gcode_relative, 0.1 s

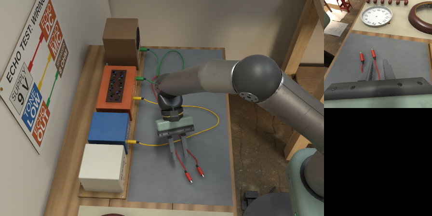R 488 -56 57, -19 68 -71, 96 27 0, 26. Camera 490 458 1013, 5 -59 -81, -100 -6 -3

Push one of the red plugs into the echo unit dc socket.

G91 G1 X-2.9 Y3.2 Z-3.6 A0.0 B0.2 C3.2 S25.6
